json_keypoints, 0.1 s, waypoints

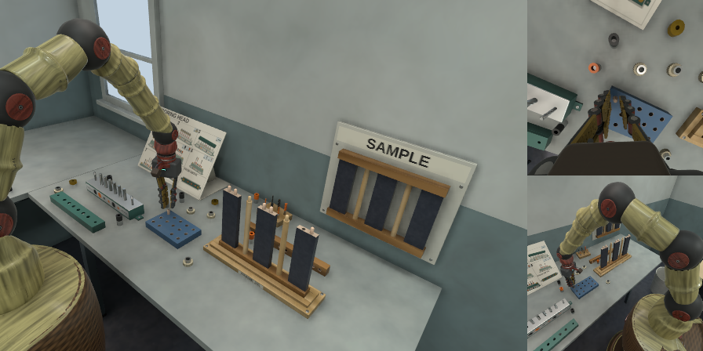R 628 54 72, 0 0 -100, 29 -96 0, 18. Base. Camera -218 -688 812, 80 35 -48, 44 -89 9
{"arm": {"points": [627.9, 54.3, 192.3, 622.4, 72.5, 72.3, 633.2, 36.2, 72.3]}, "base": [0.0, 0.0, 0.000]}

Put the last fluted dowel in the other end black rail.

{"arm": {"points": [628.2, 54.5, 182.3, 622.4, 72.5, 62.3, 633.2, 36.2, 62.3]}, "base": [0.3, 0.0, 0.000]}
